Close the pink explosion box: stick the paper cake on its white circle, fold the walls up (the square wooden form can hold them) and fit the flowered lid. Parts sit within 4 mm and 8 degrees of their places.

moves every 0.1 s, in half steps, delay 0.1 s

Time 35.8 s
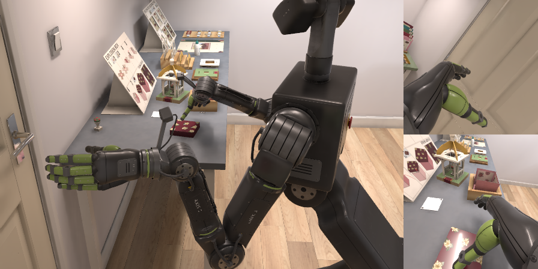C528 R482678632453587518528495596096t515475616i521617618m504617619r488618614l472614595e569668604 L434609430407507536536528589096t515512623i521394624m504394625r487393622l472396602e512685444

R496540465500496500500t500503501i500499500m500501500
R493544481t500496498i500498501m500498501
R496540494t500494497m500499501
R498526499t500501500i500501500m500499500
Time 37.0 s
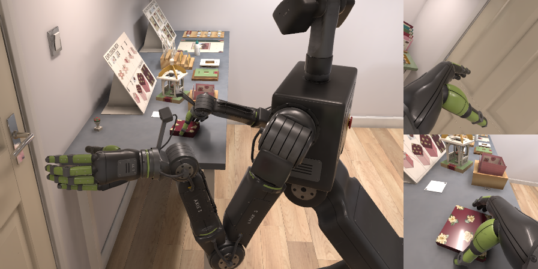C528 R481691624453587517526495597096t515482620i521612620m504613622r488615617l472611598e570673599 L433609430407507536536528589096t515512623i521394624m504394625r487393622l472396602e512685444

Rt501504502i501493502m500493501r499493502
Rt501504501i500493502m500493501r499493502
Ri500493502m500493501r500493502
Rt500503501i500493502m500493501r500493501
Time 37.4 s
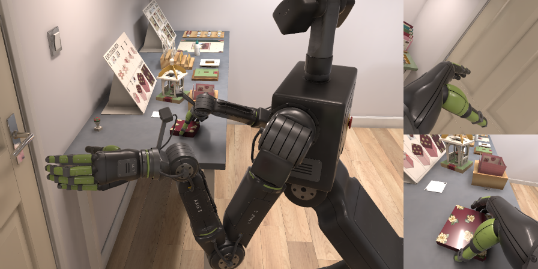C528 R481691625453587517526495597096t516487622i522603623m504604623r487606620l472611598e570673599 L433609430407507536536528589096t515512623i521394624m504394625r487393622l472396602e512685444

Rt501506501i500493501m500493500r500493501
Rt501508502i499493501m500493500r500493501
Rt501511502i499493501m499493500r501493501
Rt501515503i499493501m499493500r501493501
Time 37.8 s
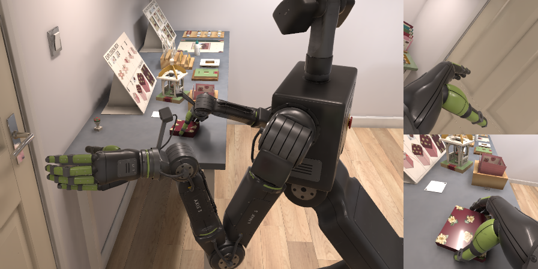C528 R481690625453587517526495597094t517489622i522597625m504597624r487597621l472611598e570673599 L433609430407507536536528589096t515512623i521394624m504394625r487393622l472396602e512685444

Rt501516503i499493501m499493500r501493501
Rt500517503
Rt499518503
R502486501
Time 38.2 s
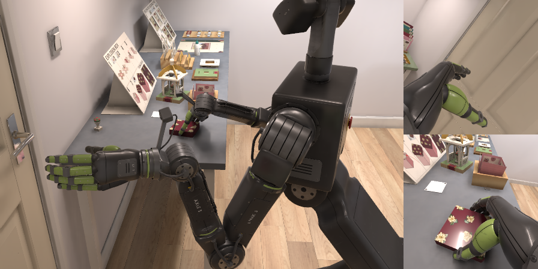C528 R481690625453587517525495597092t519490623i521597625m503596624r487595622l472611598e570673599 L434609430407507536536528589096t515512623i521394624m504394625r487393622l472396602e512685444

R502466505502498501500
R506444516503496503500
R512428530503496503500e505472533
R520424547503494503500
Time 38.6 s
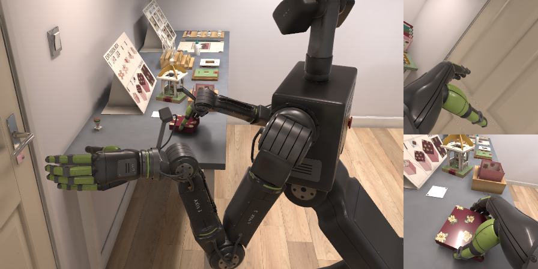C528 R481684626452586518524494597091t519490623i520597625m503596624r487595622l472611598e570671601 L433609430407507536536528589096t515512623i521394624m504394625r487393622l472396602e512685444

R528434564505494504500
R531446572505492504500
R533452575505492504500
R534458578506492507500e553466533
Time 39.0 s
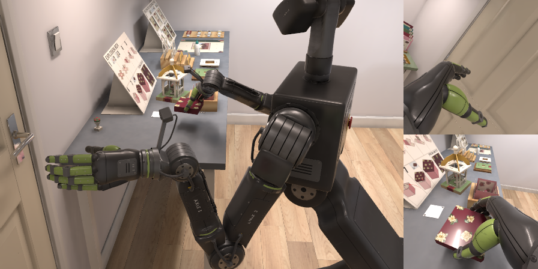C528 R486669639449584518519491598091t519490623i520597625m503596624r487595622l472611598e576664610 L434609430407507536536528589096t515512623i521394624m504394625r487393622l472396602e512685444

R535466580506492507500
R534474584506494505500
R530486587505494504500
R527494590505494504500
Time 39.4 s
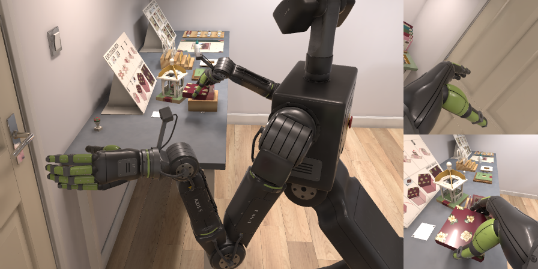C528 R493662658444581518514488598091t519490623i520597625m503596624r487595622l472611598e587657616 L434609430407507536536528589096t515512623i521394624m504394625r487393622l472396602e512685444

R527502590505494504500e533478513
R526506582505494504500e527478513
R523504570505496504500
R516502551505496503500
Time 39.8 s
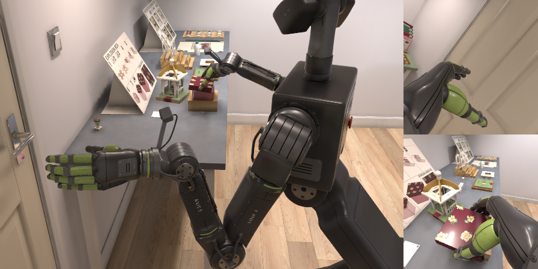C528 R498663678441579517509486599091t519490623i520597625m503596624r487595622l472611598e593652619 L434609430407507536536528589096t515512623i521394624m504394625r487393622l472396602e512685444

R511502534504498502500
R506500520
R503498508
hold
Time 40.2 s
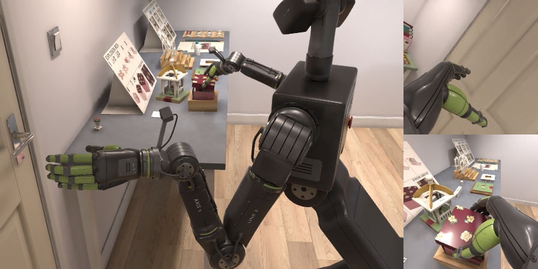C528 R501663687439577518508484598091t519490623i520597625m503596624r487595622l472611598e594651620 L434609430407507536536528589096t515512623i521394624m504394625r487393622l472396602e512685444

hold
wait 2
R500496496
R498496495
hold
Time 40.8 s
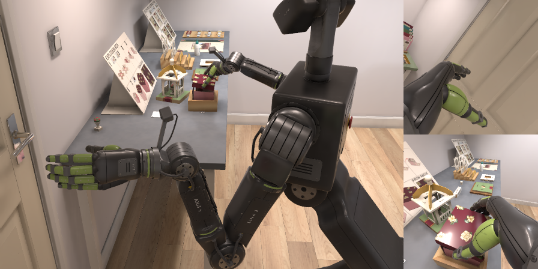C528 R501664687439577518508484598091t519490623i520597625m503596624r487595622l472611598e594651620 L434609430407507536536528589096t515512623i521394624m504394625r487393622l472396602e512685444

hold
R502496496
hold
R501498498500498500500
R503502497502496501500
R503506497503496499500
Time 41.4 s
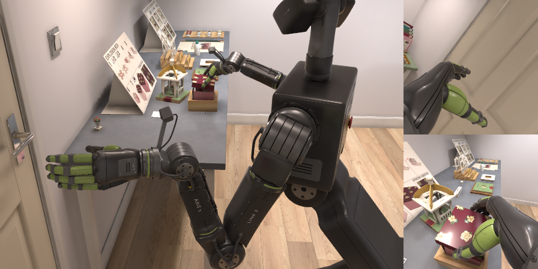C528 R500664687439577517508484598091t519490623i520597625m503596624r487595622l472611598e594651620 L434609430407507536536528589096t515512623i521394624m504394625r487393622l472396602e512685444

R503506497503496499500
R504506495503496499500
R503508497503496499500
R501508498
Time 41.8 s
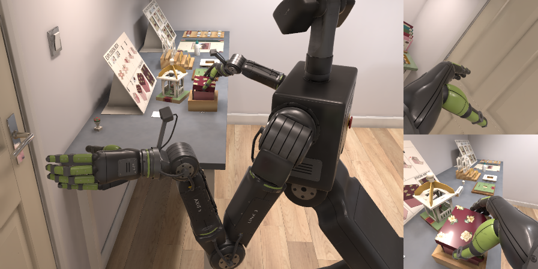C528 R501666686439577517504482598091t519490623i520597625m503596624r487595622l472611598e596651619 L434609430407507536536528589096t515512623i521394624m504394625r487393622l472396602e512685444

R500506500
R497502503
R493498506
R493496506
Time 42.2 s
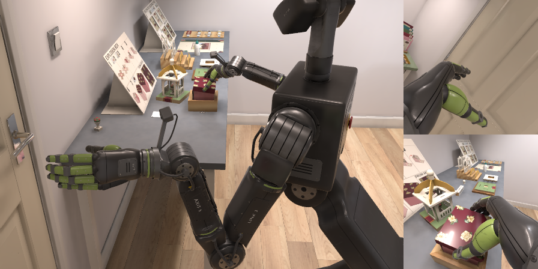C528 R501667687439577517503481598091t519490623i520597625m503596624r487595622l472611598e596652619 L434609430407507536536528589096t515512623i521394624m504394625r487393622l472396602e512685444

R493496506499500497500
R493500506497500497500
R494502504496502494500
R497506501493500490500
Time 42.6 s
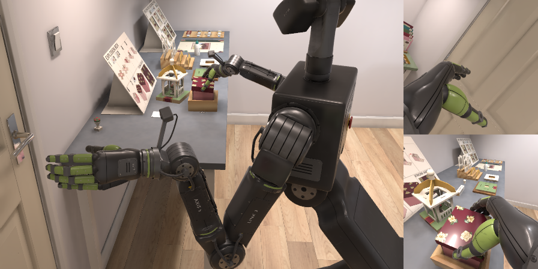C528 R499668689440579516503483598091t519490623i520597625m503596624r487595622l472611598e593652619 L434609430407507536536528589096t515512623i521394624m504394625r487393622l472396602e512685444

R497506501490500489500
R498506499488500488500
R501506498491500491500
R503506497496500494500
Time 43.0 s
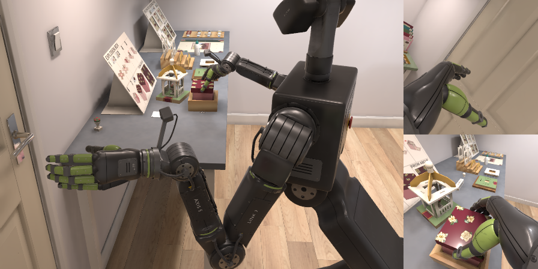C528 R499670689447584510502490599091t519490623i520597625m503596624r487595622l472611598e588650620 L434609430407507536536528589096t515512623i521394624m504394625r487393622l472396602e512685444

R505506494497500497500
R503506495
R502506496
R502508496
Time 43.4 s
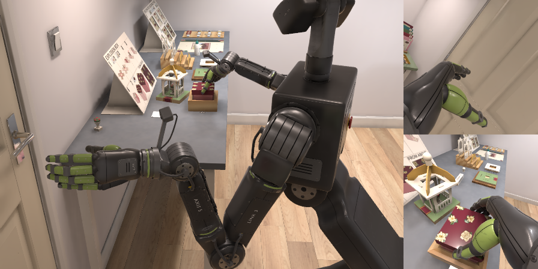C528 R499672688450586507502492600091t519490623i520597625m503596624r487595622l472611598e587650620 L434609430407507536536528589096t515512623i521394624m504394625r487393622l472396602e512685444

R502508496
R502508496
hold
hold
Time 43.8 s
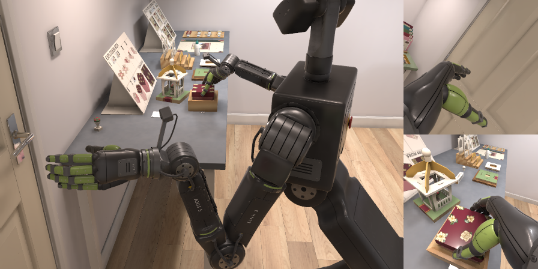C528 R499675688449586508502492600092t520490623i520597625m503596624r487595622l472611598e588651620 L434609430407507536536528589096t515512623i521394624m504394625r487393622l472396602e512685444

R501500498
hold
Rt498515502i500493501m500494500r501494501
Rt499506501i500497500m500497500r500498500
R501496498t500499500i500501500m500501500r500501500
R501494498t500497500i500502500m500502500r500502500l500503498
R501492498t499495499i500503500m500504500r500504500l500505496
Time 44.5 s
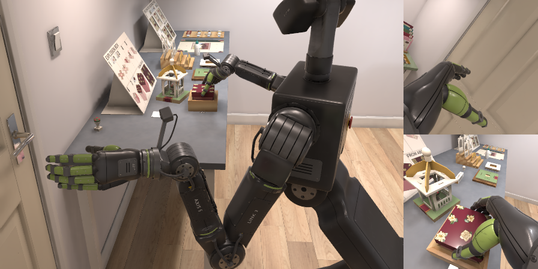C528 R499675688450586508502492600096t521488623i520600624m503599624r487597622l472611598e588651620 L434609430407507536536528589096t515512623i521394624m504394625r487393622l472396602e512685444

R501474498500500500500t498492496i500513496m500515497r500512497l500510491
R502450496t495488493i500514495m501516496r500516495l499508492e501478512
R512430488500500504500t496494496r500513495l500502498
R525416479500500509500t497499499l501496503
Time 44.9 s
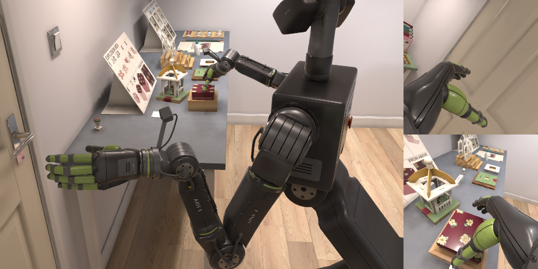C528 R500668688449586507502492600096t517477618i521613620m503614621r487611619l471619590e588649621 L434609430407507536536528589096t515512623i521394624m504394625r487393622l472396602e512685444

R545426466500498515500t499502501m500501500l501494506
R558444452501498521500
R559456450501498522500t500501499e586508481
R552464454500496520500i501500500e562528471
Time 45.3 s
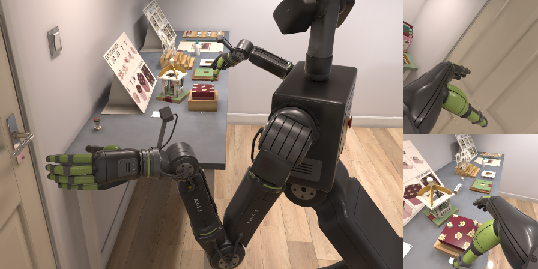C528 R510653680439579508502492600096t515478618i521615619m504616620r487615617l472613596e602644622 L434609430407507536536528589096t515512623i521394624m504394625r487393622l472396602e512685444

R541474464500498515500
R529480476499500511500
R518488486499500506500
R506494492
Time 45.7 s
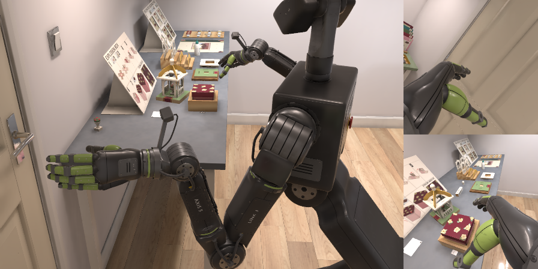C528 R517648673431572507502492600096t515479618i521615619m503616620r487615617l472613596e613649617 L434609430407507536536528589096t515512623i521394624m504394625r487393622l472396602e512685444

hold
hold
hold
hold
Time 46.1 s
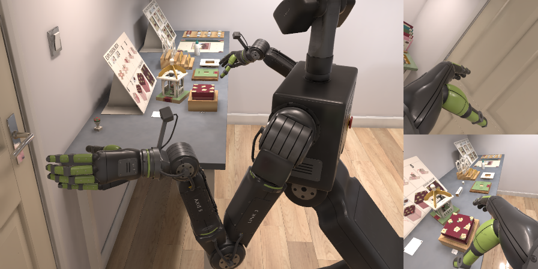C528 R518648673430572507502493600096t515479618i521615619m503616620r487615617l472613596e613650616 L434609430407507536536528589096t515512623i521394624m504394625r487393622l472396602e512685444

hold
hold
hold
hold
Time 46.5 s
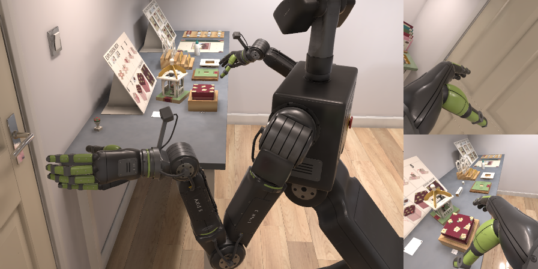C528 R518648673431572507502493600096t515479618i521615619m503616620r487615617l472613596e613650616 L434609430407507536536528589096t515512623i521394624m504394625r487393622l472396602e512685444

done
